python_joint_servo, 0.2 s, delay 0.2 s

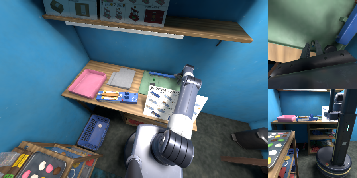R joints 14 92 15 0 73 44, 721 -163 812, 1 0 -100, 85 53 1, 20. Torso joints 591. Base. Head 14 56. Camera 11 170 1605, 54 14 -83, 24 -97 0
arm.servo_j([0.242, 1.609, 0.255, 0.001, 1.269, 0.770])
arm.gripper.move(0.020)
torso.move(0.591)
base.move(0.000, 0.000, 0.000)
head.move(0.245, 0.977)

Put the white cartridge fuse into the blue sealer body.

arm.servo_j([0.243, 1.610, 0.255, 0.001, 1.269, 0.770])
arm.gripper.move(0.016)
